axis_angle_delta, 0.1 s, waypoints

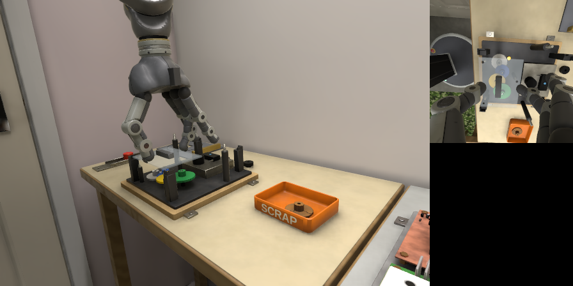R 491 -7 899, 0 0 -100, 98 -21 0, 63, tips 0 -44 176, 30 98 175, 0 42 178, -30 105 172. Camera 138 -383 1028, 79 56 -25, 57 -82 -7

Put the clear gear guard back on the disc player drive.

position: 0.0 0.0 -0.9; rotation: -0.18 -0.60 -0.78 0.4; gripper: 4.9; thumb: 0.0 0.8 -0.1; index: 0.0 0.0 0.0; middle: 0.0 -1.3 -0.2; ring: 0.0 0.3 -0.2
